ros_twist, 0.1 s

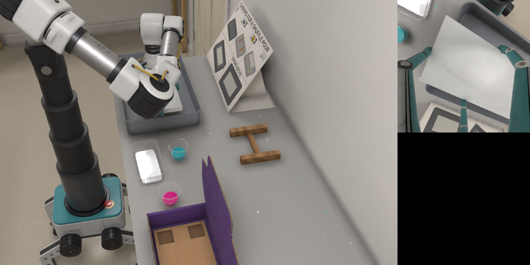R 344 -7 105, 0 0 -100, -3 100 0, 166, tips 0 -84 202, 80 46 200, -80 46 200. Base. Camera 261 -1229 1044, 14 73 -67, 98 -19 0

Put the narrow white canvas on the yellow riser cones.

twist: {linear: {x: 0.024, y: 0.175, z: -0.042}, angular: {x: 0.02, y: 0.01, z: 0.08}}
gripper: {position: 0.151}
thumb: {thumb_x: 0.000, thumb_y: 0.000, thumb_z: 0.000}
index: {index_x: 0.000, index_y: 0.000, index_z: 0.000}
middle: {middle_x: 0.000, middle_y: 0.009, middle_z: 0.000}
cmd_vel: {linear: {x: 0.000, y: 0.000}, angular: {z: 0.00}}
